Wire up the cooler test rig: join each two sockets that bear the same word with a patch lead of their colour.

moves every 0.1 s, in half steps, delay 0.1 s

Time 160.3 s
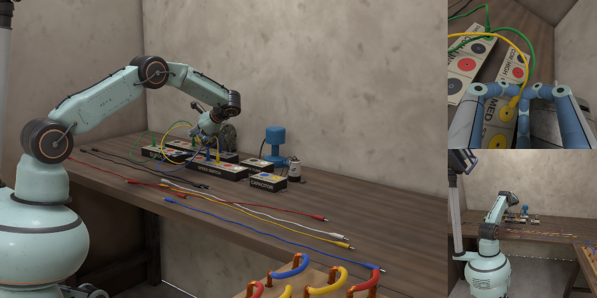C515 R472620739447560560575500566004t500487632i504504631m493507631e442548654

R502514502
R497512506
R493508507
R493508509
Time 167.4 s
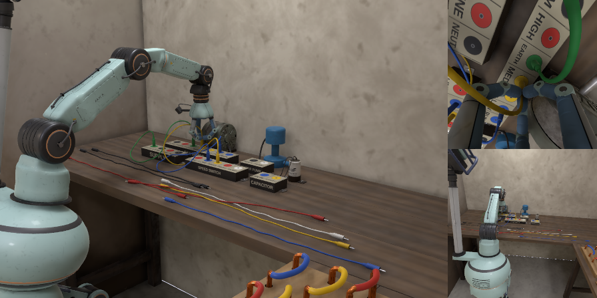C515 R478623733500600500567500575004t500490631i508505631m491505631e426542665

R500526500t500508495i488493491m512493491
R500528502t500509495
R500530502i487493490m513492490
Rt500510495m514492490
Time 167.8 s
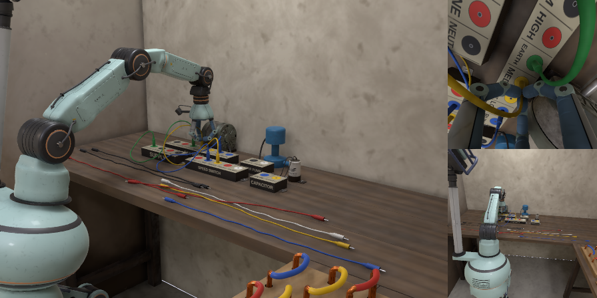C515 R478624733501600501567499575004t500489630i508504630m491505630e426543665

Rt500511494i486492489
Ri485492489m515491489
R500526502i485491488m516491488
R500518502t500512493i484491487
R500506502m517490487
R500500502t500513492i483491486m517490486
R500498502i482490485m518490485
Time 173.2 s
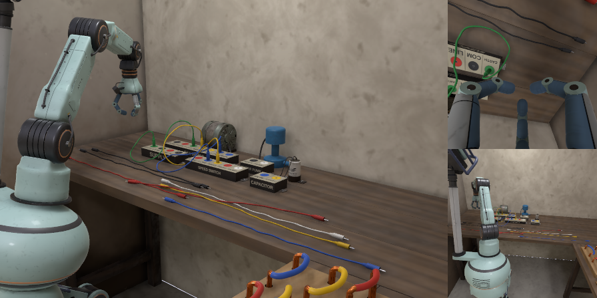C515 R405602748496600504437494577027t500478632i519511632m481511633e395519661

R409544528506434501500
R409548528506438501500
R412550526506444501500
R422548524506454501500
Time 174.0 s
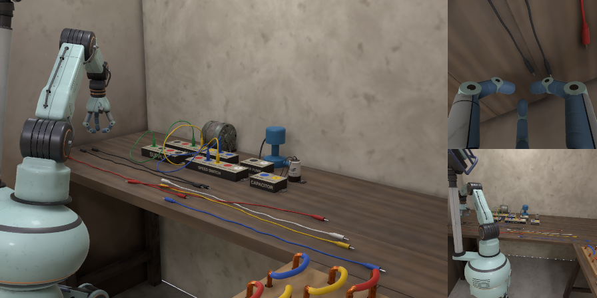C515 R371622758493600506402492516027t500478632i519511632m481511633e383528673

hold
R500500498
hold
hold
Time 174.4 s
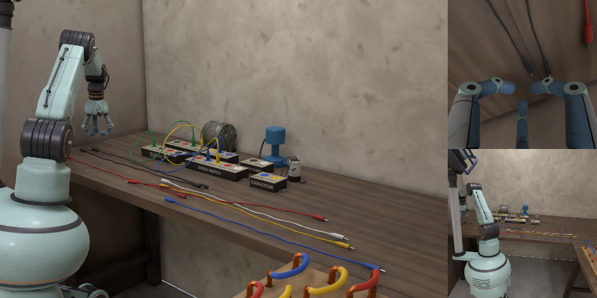C515 R370623759492600506401492515027t500478632i519511632m481511633e382529674

hold
R504526486
R506552473500498502500
R506562469
R504558474
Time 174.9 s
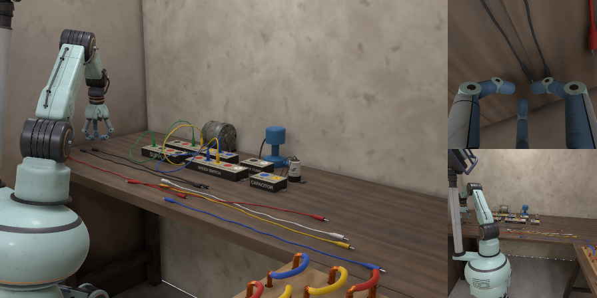C515 R371629756492599506401491514027t500478632i519511632m481511633e383529674

R502550484
R501534496
R500518500
hold
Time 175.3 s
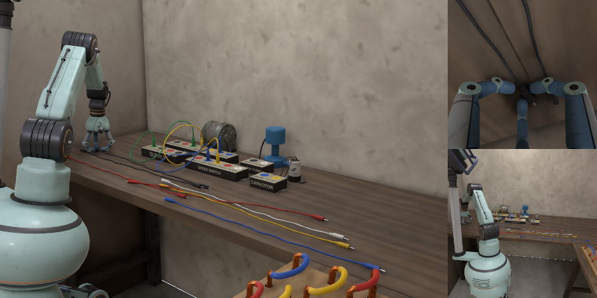C515 R371639752492599506401491514027t500479632i519511632m481511633e384531675

Rt500499502
hold
hold
Rt500503502i496498500m504498500
hold
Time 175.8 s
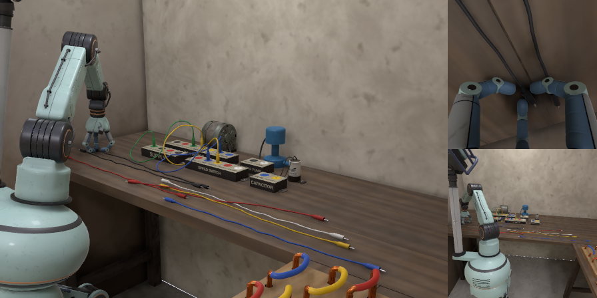C515 R371639752492599506401491514027t500479631i519511632m481511633e384531675

Rt500503501i496498500m504497500
Rt500502501i496498500m504497500
Rt500502501i496498500m504497500
Rt500502501i501500500m501500500
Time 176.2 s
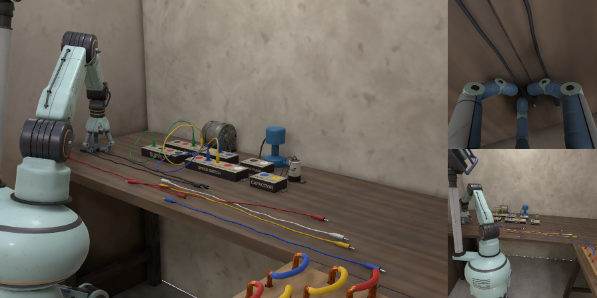C515 R371639752492599506401491514018t500483631i515509632m485508633e384531675

Rt500503501i501501500
Rt500503501
Rt500503501
Rt500498501m502500499
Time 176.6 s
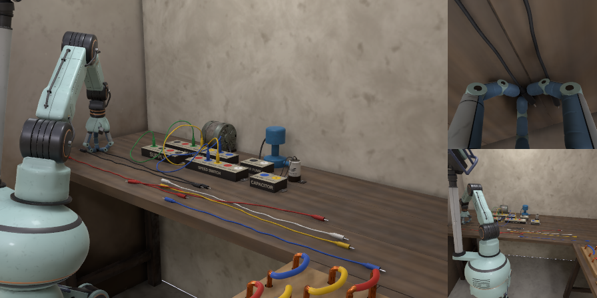C515 R371640752492599506401491514015t500487631i515509632m486508633e384531675

Rt500501499i495497497m506497496
Rt500504497i490494494m511494493
Rt500507496i488493492m512493492
Rm511495493
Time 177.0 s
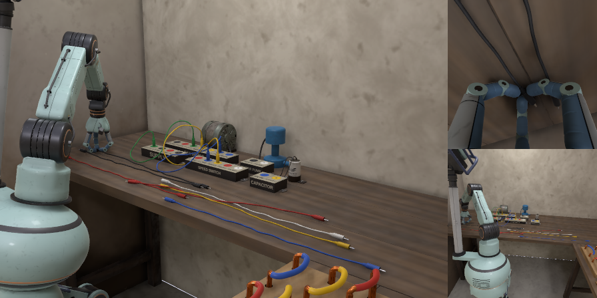C515 R371640752492599506401491514010t500488630i514508631m489505631e384531675

Rt500506497i488493493
hold
Rt500506497m510498494
hold
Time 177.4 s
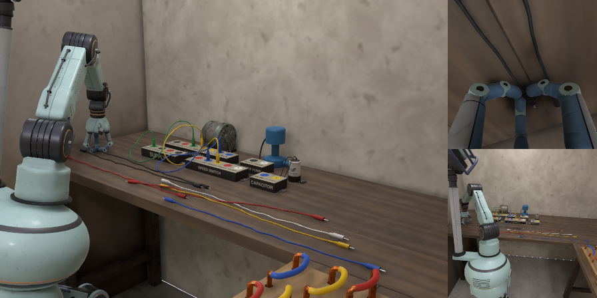C515 R371640752492599506401491514007t500490630i513508631m491501630e384531675

Ri488492493
hold
R500500500
R500494500
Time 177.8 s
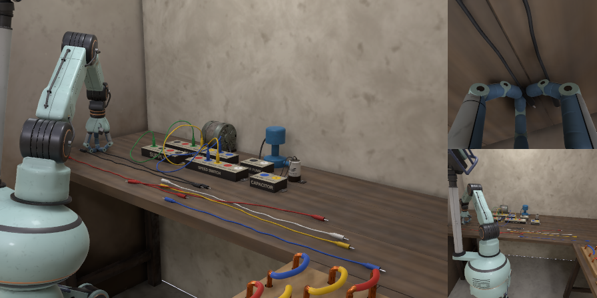C515 R371640752492599506401491514006t500491630i513508631m491501630e384531675

R500488500
R500482500
R500478500
R500478502
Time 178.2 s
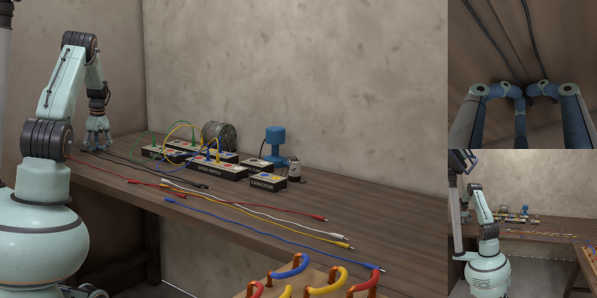C515 R371638752492599506401491514006t500491630i512508632m491501630e384530674

R500480502
R500484500
R500488500
hold
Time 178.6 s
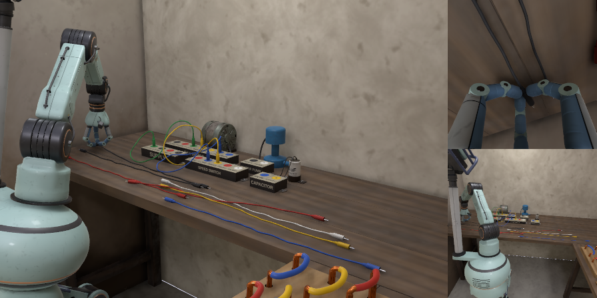C515 R371633752492599506401491514006t500491630i512508632m491501630e384528673

hold
hold
R505478497
R509454491
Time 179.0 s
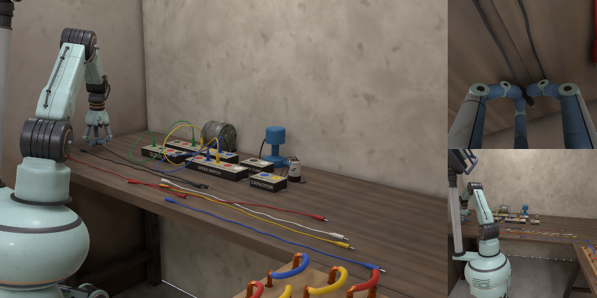C515 R371632752492599506401491514006t500491630i512508632m491501630e384528673

R516434486498498498500
R521422483495498493500
R534418474491498489500
R545424464490496484500
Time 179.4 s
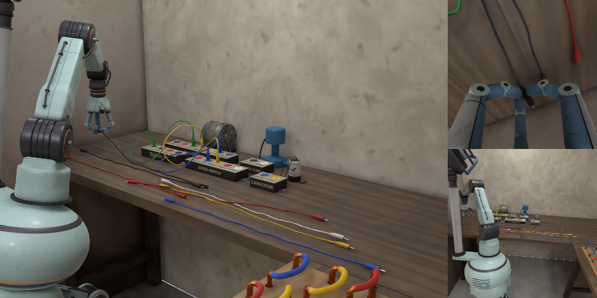C515 R375617749495600504401494513006t500491630i512508632m491501630e385522667

R561440452486496482500
R570460443485498480500
R577480440485498480500
R579494438483496477500
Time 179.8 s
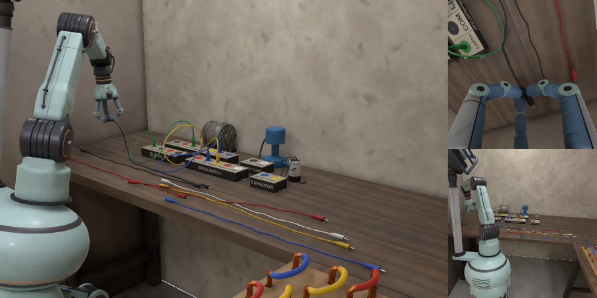C515 R390606738508600495401509511006t500491630i512508632m491501630e386516659

R581502437481496477500
R579502438481498475500
R579502438481498475500
R579502436481498475500
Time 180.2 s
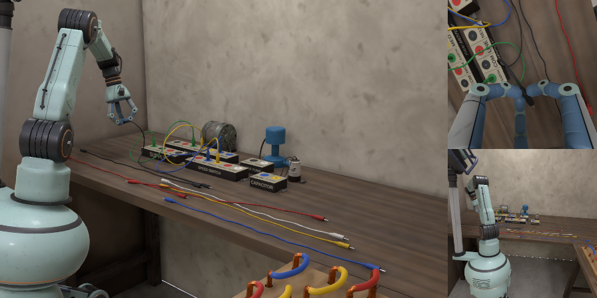C515 R408605724525595483404526506006t500491630i512508632m491501630e389513655

R581502437481500473500
R579502438481500475500
R581502437479500475500
R581502438481498475500
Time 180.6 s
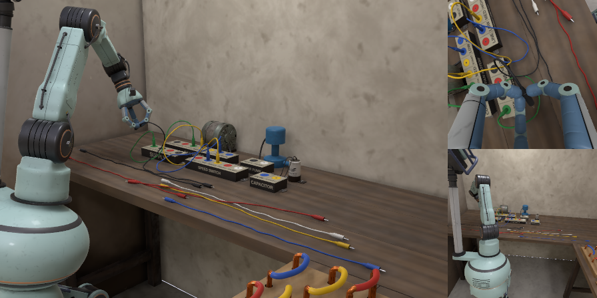C515 R426605710541586471410544501006t500491630i512508632m491501630e392511652

R584502445481500475500
R589504456481500477500
R590504488483500479500
R592504519485500480500
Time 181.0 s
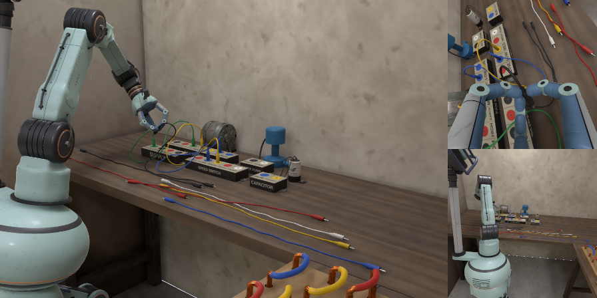C515 R445605699555573460419558494006t500491630i512508632m491501630e396512651

R582514548487500480500
R568528562488500482500
R546548551491500489500
R526560532497498494500
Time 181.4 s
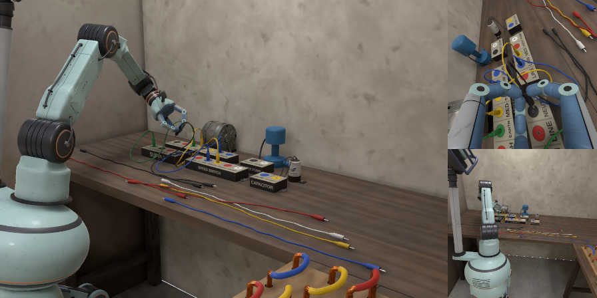C515 R461609709563562453426567489006t500491630i512508632m491501630e402524664

R512556516
R503544505
R500526500
R500508500500500500500
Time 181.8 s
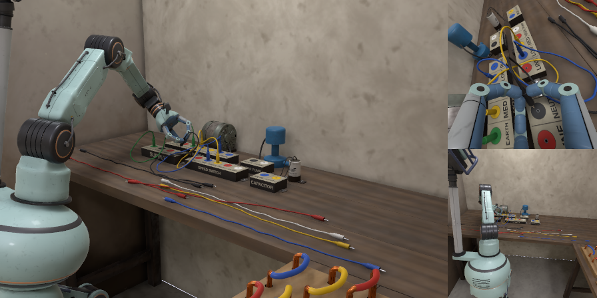C515 R464620712565560453428568488006t500491630i512508632m491501630e404533671

hold
hold
hold
R496508497502502498500
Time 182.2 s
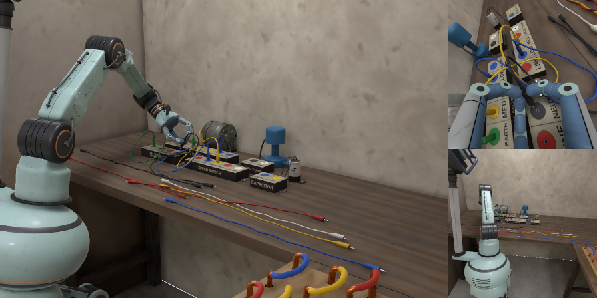C515 R464620712565560453428568488006t500491630i512508632m491501630e404533672

R495516495505504495500
R499516496505502497500
R505512495
R507508493
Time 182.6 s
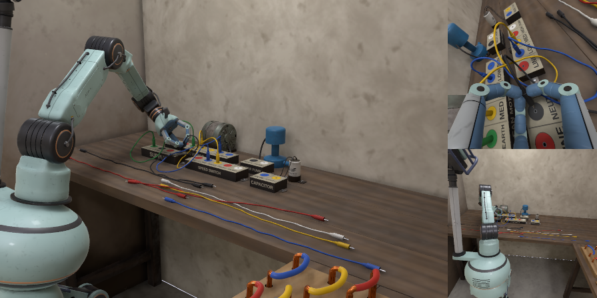C515 R464623711565560453429570491006t500491630i512508632m491501630e404534672

R507506493
R505504497
R502502498
Rt500504498i491494494m507501497
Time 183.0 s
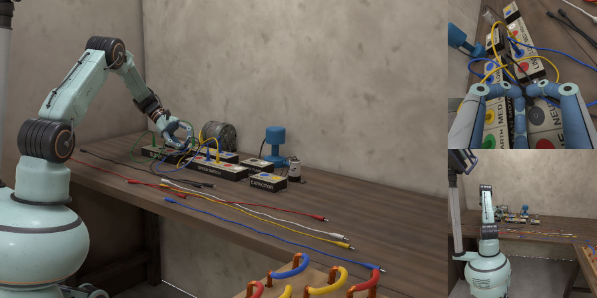C515 R465624710565560454429570491006t500491630i513508632m491500630e405534672

hold
hold
R498500502
R497498506
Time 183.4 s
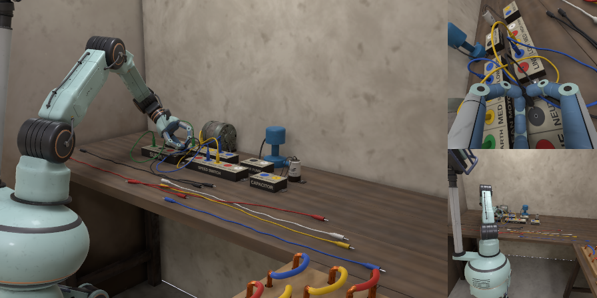C515 R465624710565560454429570491006t500491631i513508632m491501630e405534672

R495500505
R495500505
R495500505
R495502505
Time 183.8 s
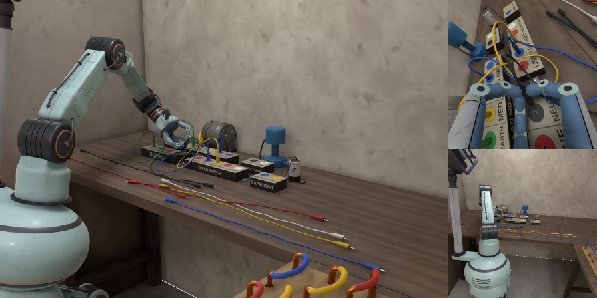C515 R464624711565560454429570491006t500491631i513508632m491501630e405534672

R495504505
R495504505
R495504503
hold
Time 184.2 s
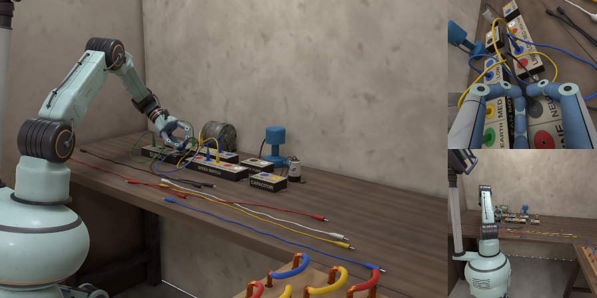C515 R463624712565560454429570491006t500491631i513508632m491501630e404535673

R495500503500500502500
R493498507499502504500t500504497i491493494m508500496
R491498509499502504500t500505496i490493493m508500495
R488498511499502504500i489493492m509500494
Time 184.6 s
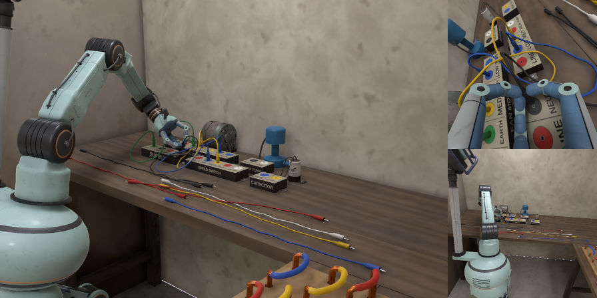C515 R462624713564561453428568491006t500491631i513508632m491500631e404535673

R486498510499502504500t500506496i487493492m510500494
R486500510499504504500t500507496i487493491m511499493
R488500511501504504500i487492491
R488502511
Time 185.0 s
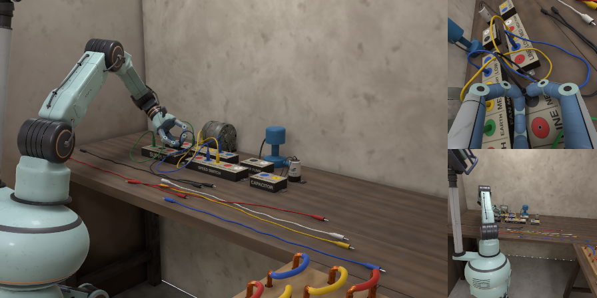C515 R459623715561563451426566493006t500491630i513509632m491500631e403536674

R491502509502502502500
R493502505
R497502504t500507496m511499492
hold
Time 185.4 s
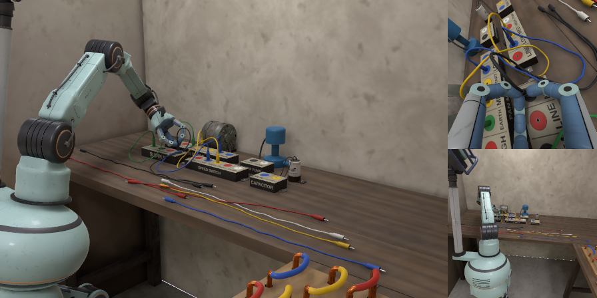C515 R458623716559564451425566494006t500491630i512509632m491499631e403537675

hold
Ri487490490
R500502500
R502502498
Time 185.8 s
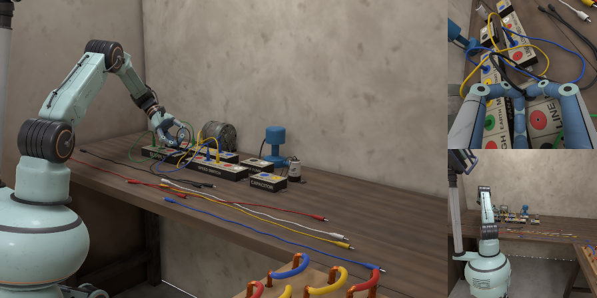C515 R458623716559564451425565494006t500491630i512509632m491499631e403537675

hold
R502504498
R502506498i487490491
R502508498
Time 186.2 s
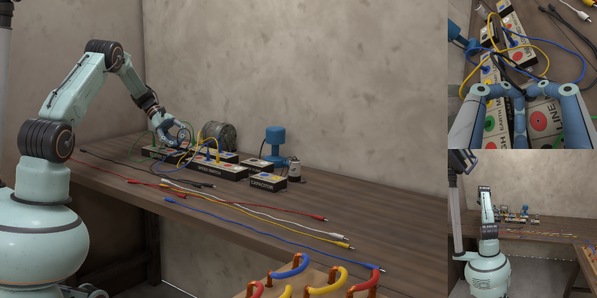C515 R458624716559564451425565494006t500491630i512509632m491499631e403537675

R502508500
R502508500
R500510500
hold
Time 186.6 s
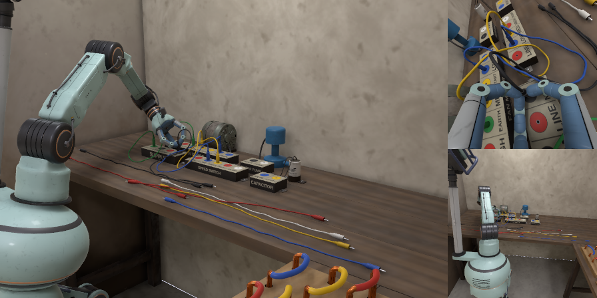C515 R458624716559564451425565494006t500491630i512509632m491499631e403537675

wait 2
R500504500t500506496i488491491m509498493
R500502500502500502500t500501499i493494495m504501497
R500498498511502512500t500495501i499498499m496505500
R501496496521504523500t500493503i502500501m493507502
